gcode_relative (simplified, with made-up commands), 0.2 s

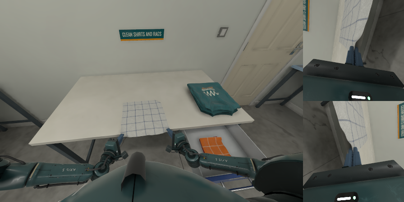R 435 -158 807, 90 28 -33, 34 -1 94, 2. L 432 133 807, 90 -28 -33, -34 -1 -94, 2. Base. Head -7 43. Camera 111 -10 1381, 73 -9 -68, -12 -99 0

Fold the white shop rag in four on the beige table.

T1 G91 G1 X1.6 Y-1.1 Z11.1 A0.0 B2.1 C0.0 S0.0
T2 G91 G1 X1.5 Y0.1 Z11.0 A0.0 B2.1 C0.0 S0.0
